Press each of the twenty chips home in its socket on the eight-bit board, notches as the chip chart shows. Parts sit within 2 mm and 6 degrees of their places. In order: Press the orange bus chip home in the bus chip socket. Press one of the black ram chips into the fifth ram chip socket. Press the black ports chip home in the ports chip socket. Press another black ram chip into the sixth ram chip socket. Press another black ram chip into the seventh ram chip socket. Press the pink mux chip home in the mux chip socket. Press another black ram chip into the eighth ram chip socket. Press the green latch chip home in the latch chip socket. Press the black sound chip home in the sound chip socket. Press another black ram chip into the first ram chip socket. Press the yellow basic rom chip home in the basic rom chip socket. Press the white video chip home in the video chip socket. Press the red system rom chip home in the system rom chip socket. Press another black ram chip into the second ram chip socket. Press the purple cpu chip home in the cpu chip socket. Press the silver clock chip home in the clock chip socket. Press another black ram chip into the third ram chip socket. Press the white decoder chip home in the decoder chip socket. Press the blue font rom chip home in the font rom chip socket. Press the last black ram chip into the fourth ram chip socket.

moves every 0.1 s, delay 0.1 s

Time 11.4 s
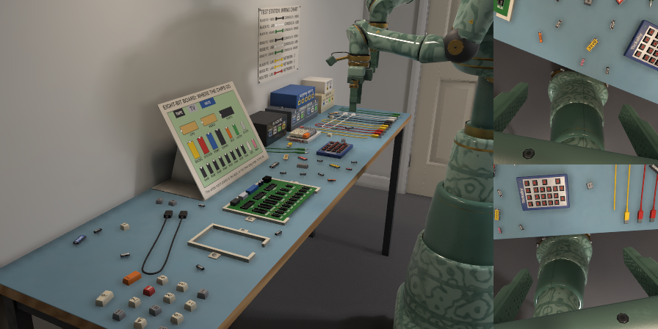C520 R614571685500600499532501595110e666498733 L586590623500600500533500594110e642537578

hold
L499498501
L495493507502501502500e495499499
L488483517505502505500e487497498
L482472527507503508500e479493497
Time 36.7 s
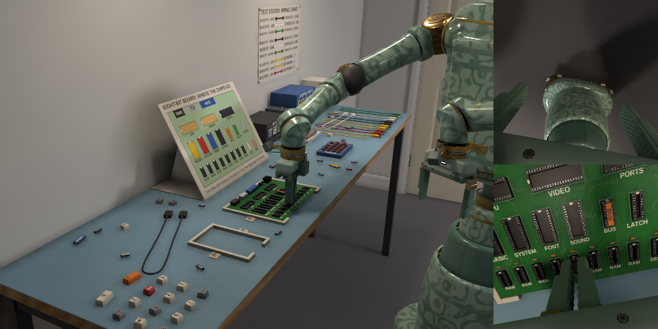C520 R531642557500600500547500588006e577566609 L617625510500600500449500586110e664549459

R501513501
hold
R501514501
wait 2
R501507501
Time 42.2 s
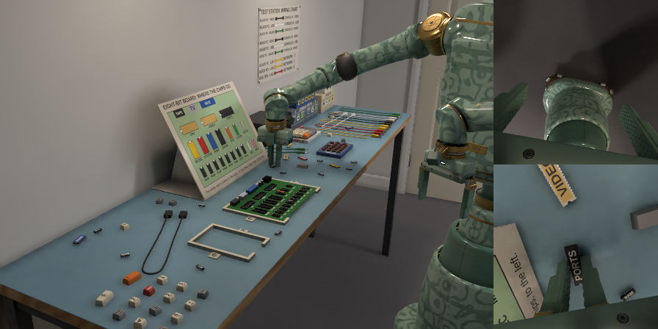C520 R525645636500600500589500454014e586565666 L617625510500600500449500586110e664549459

hold
hold
R500492501
R500485499
R500476493
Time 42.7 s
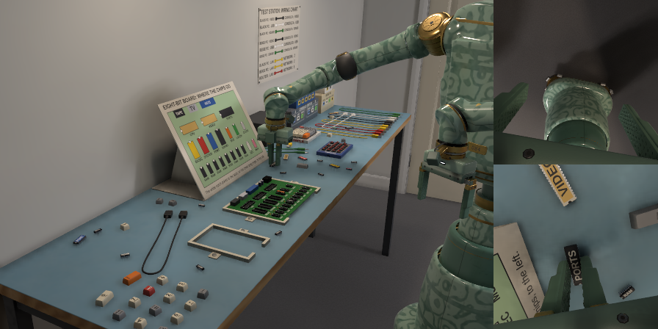C520 R524643636500600500589500454014e586564666 L617625510500600500449500586110e664549459

R499471484500501500500
R496472468
R494479453
R493487442
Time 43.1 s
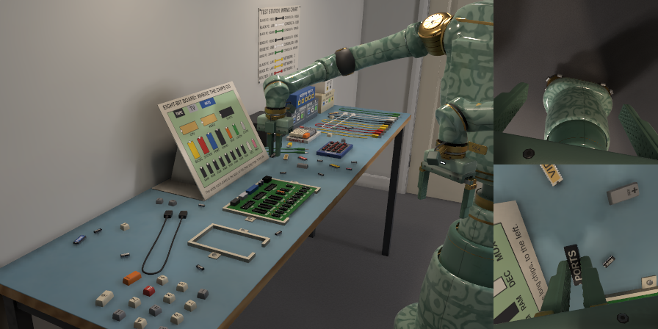C520 R524632627500600500588500453014e584560666 L617625510500600500449500586110e664549459

R493494437
R492500436
R492504438500501501500
R494511446
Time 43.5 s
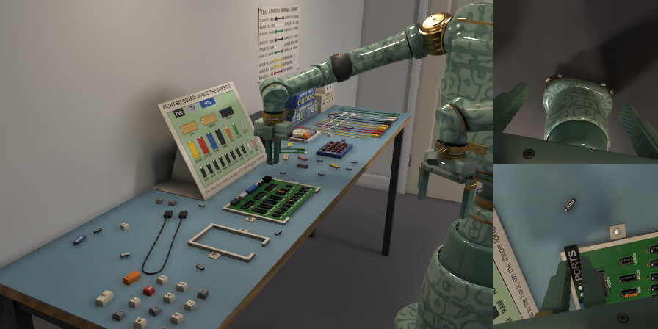C520 R521630601501600500588499453014e577563648 L617625510500600500449500586110e664549459

R496517456
R497519472
R498518487
R499512497
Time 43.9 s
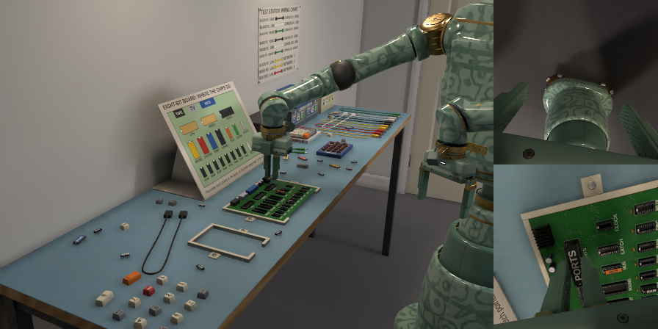C520 R519637585500600500588500453014e575566630 L617625510500600500449500586110e664549459

hold
hold
hold
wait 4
R500502500
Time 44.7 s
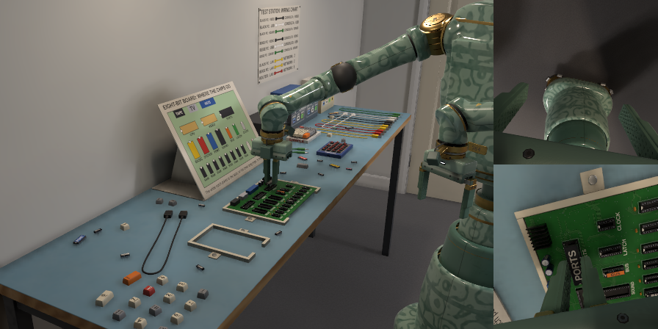C520 R519639584500600500588500453014e575567627 L617625510500600500449500586110e664549459

R499504500
R499505500
R500504500
R501503500
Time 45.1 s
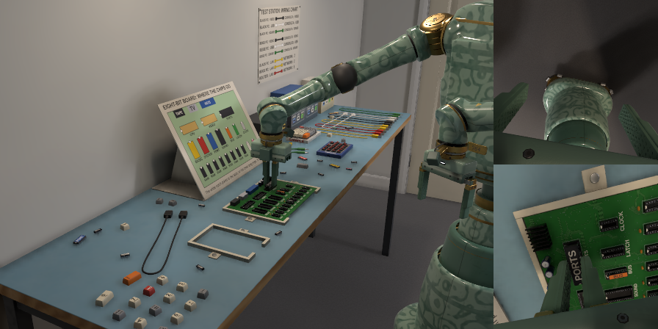C520 R519641584500600500588500452014e575567626 L617625510500600500449500586110e664549459

R501503500
hold
hold
hold
R500504501
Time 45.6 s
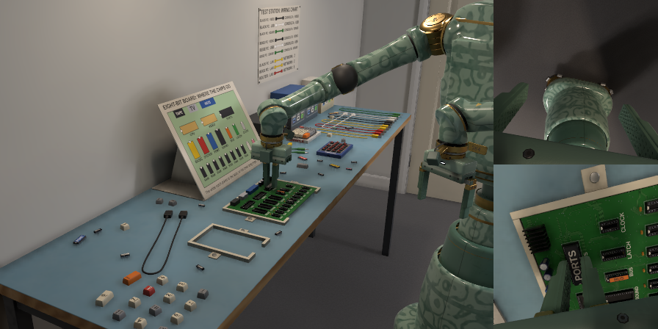C520 R519642584500600500588500453014e576568625 L617625510500600500449500586110e664549459

R500508501
R500512501
R500515501
R501515501
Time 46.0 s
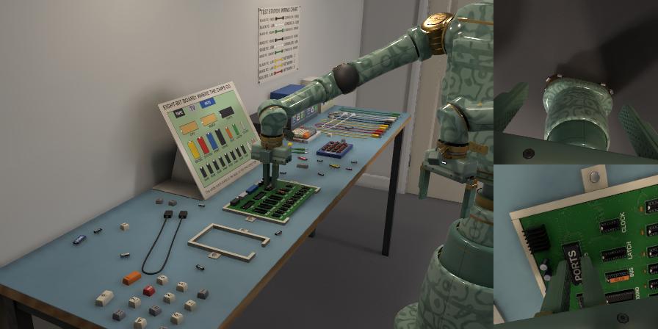C520 R519642584500600500588500452014e576568624 L618625510500600500449500586110e664549459

hold
hold
R501508501
R500502501501500500510
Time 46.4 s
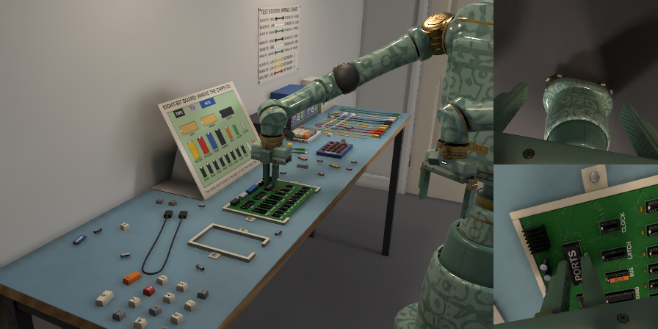C520 R519642584500600500588500452014e576568624 L618625510500600500449500586110e664550459

R501500501500500500508
R501500501500500500500
R501499500
R500498499
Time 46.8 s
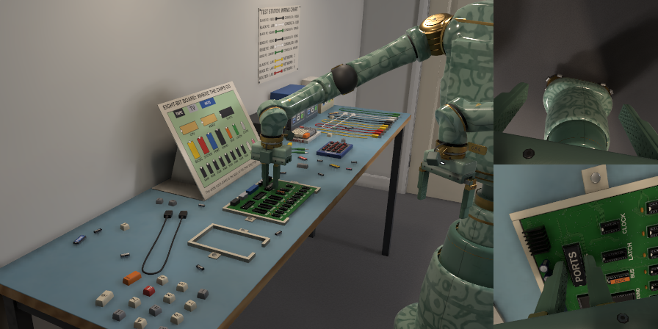C520 R519642584500600500588500452022e576568626 L617625510500600500449500586110e664550459

R500493500
R501485501500498500500
R507477505500492500500
R515473511500483500496
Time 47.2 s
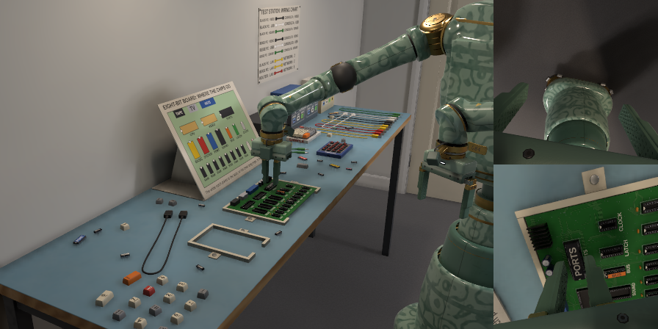C520 R519638584500600500589500454022e575567627 L617625510500600500449500586110e664549459

R529476520500473500500
R541484529500465499500
R550492534500462499500
R554497537501461499500
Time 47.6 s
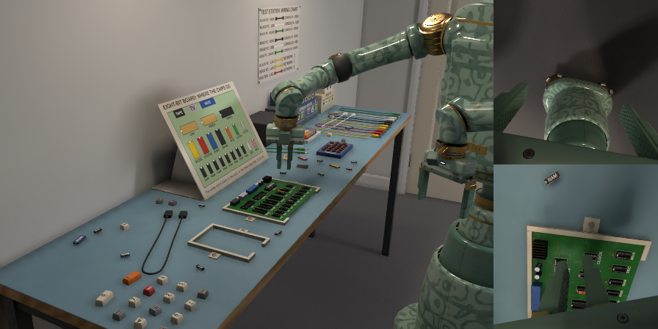C520 R532630594499600500600501494018e576563646 L617625510500600500449500586110e664549459

R555503537501462499500
R554508536500462498500
R547515531500464498500
R537521525500468498500
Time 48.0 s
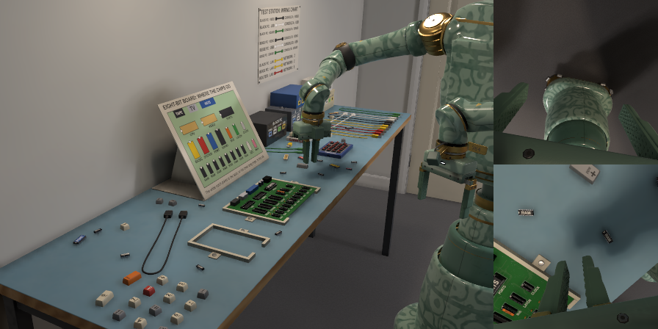C520 R553632609499600500589501546018e584557669 L617625510500600500449500586110e664549459

R523522515500474499500
R511520507500481499500
R504512503501489499500
R501504501
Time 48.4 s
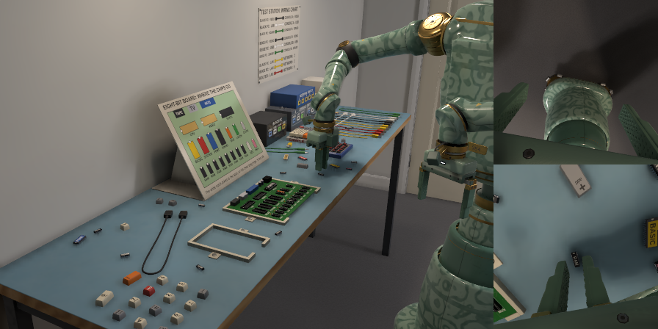C520 R561640615500600500568500573018e589556675 L617625510500600500449500586110e664549459

hold
hold
R500504499499501500500
R500509499
R501509499500501501500
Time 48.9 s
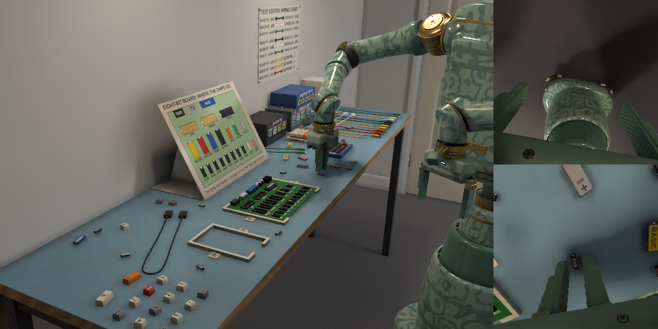C520 R561641615500600500568500574018e589556675 L617625510500600500449500586110e664549459

R501506500
hold
hold
R500500500
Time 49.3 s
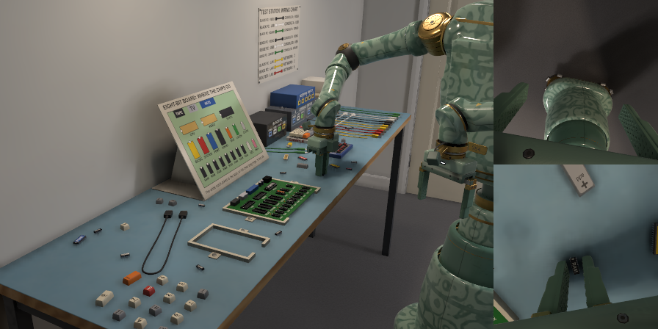C520 R561644614500600500568500573018e589558674 L617625510500600500449500586110e664549459

R500500500500500500482
hold
hold
hold
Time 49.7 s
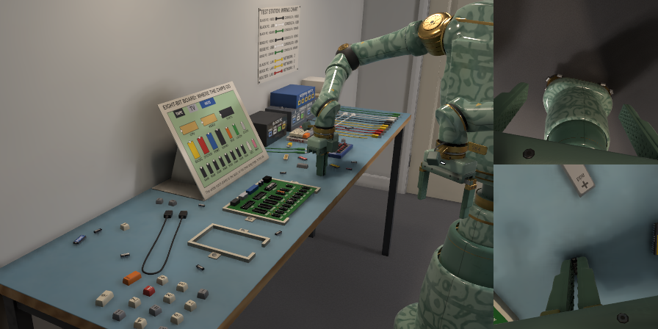C520 R561644614500600500568500573006e589558674 L617625510500600500449500586110e664549459

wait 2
R500492500
R500485499
R497477494500499500500
R494474487500497499500
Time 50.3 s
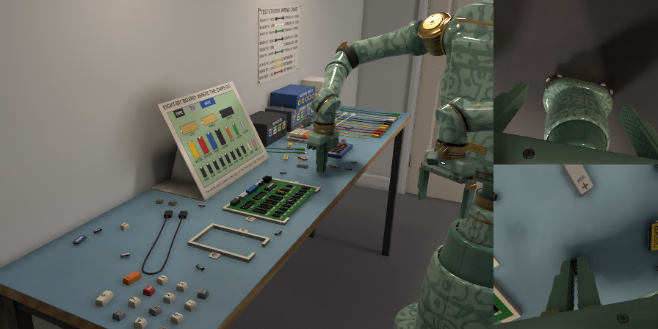C520 R561640614500600500568500573006e589556675 L617625510500600500449500586110e664549459

R486475475500496499500
R480480463500495500500
R475486454500494500500
R473492450500494500500
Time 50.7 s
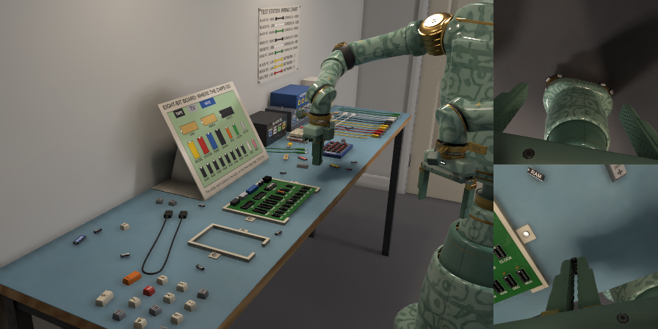C520 R555631602500600500563500578006e584556668 L617625510500600500449500586110e664549459

R472496448500494501500
R472499448500494501500
R472502448500494501500
R473505450500494501500
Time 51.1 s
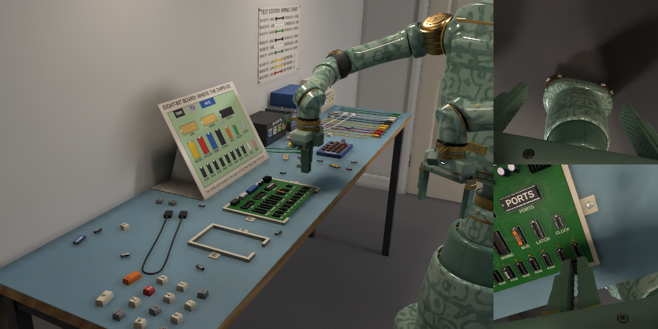C520 R543630580501600500556499583006e575560647 L617625510500600500449500586110e664549459

R476511456500494501500
R481516466499495501500
R488519479499496501500
R494518490499497501500
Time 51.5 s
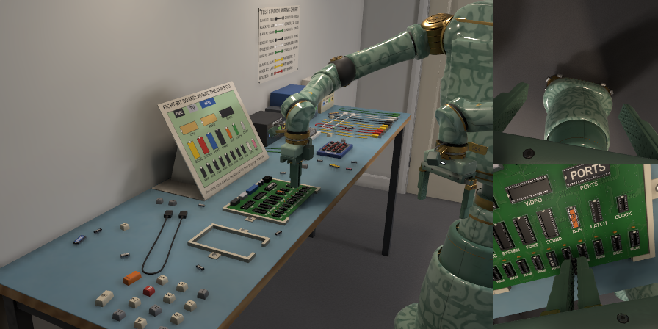C520 R535635563501600500550499587006e573562624 L617625510500600500449500586110e664549459

R498512497
hold
hold
hold
R501503501
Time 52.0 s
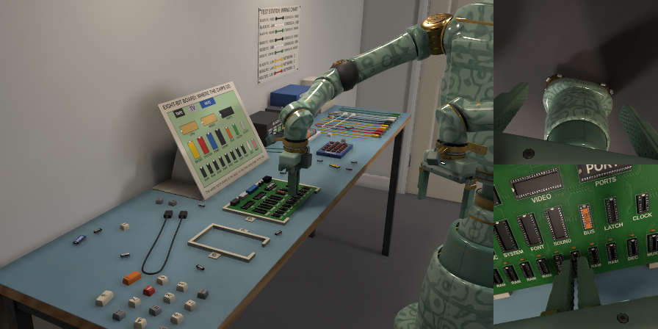C520 R534639562500600500548500588006e574564619 L617625510500600500449500586110e664549459

R502505501
R502506500
R501504500
R500503500
